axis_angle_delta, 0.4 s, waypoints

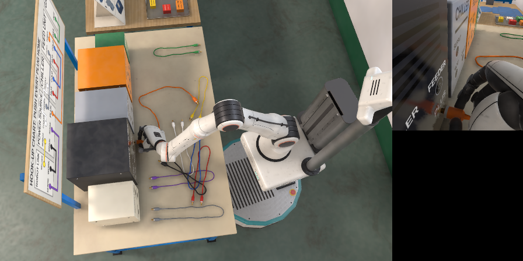R 669 -275 36, 50 -13 -85, -25 -97 1, 4, tips 26 48 154, 28 84 156, 9 64 89, -15 61 80, -31 59 72. Base. Camera 632 372 1683, -15 -35 -93, -94 33 3

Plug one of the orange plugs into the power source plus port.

position: 1.1 0.0 0.1; gripper: 0.0; thumb: 0.4 1.8 -0.8; index: 0.1 -1.8 -1.0; middle: 0.0 0.0 0.0; ring: 0.0 0.0 0.0; little: 0.1 0.0 0.0
base: 0.0 0.0 0.0
